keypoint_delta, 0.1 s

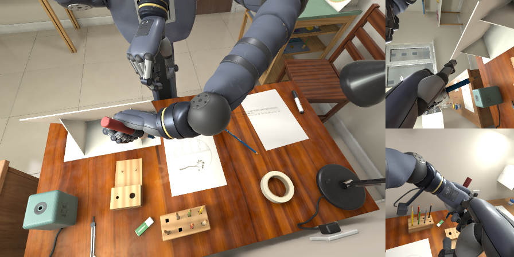R -53 321 304, 28 91 -32, -45 -17 -88, 20, tips 17 23 106, 17 71 107, 6 44 74, -10 40 66, -22 39 60. L -146 383 165, -59 64 -49, 68 6 -73, 0, tips 65 -95 79, 22 -47 74, 5 -46 71, -12 -44 66, -29 -43 61. Base. Camera 708, 2 86 51, 100 -3 0

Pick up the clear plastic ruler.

R500500500502501504498499496t500500499i500500500m500500500r500500501l500500501 L500500500t499499500i500500497m500499497r500500497l500500499 B500500505
